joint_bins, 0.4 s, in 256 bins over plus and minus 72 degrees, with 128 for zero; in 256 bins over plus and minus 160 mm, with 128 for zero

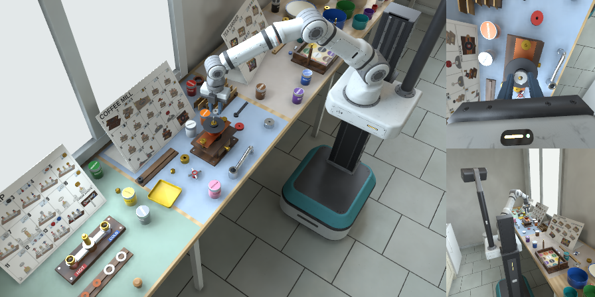R joints 41 46 69 0 64 124, 566 -434 217, 0 -1 -100, -27 96 -1, 27. Torso joints 595. Base. Camera 1478 266 1410, -50 -37 -78, -59 81 0

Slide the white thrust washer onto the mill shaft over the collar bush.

127 130 125 128 130 130 55 128 128 128 128
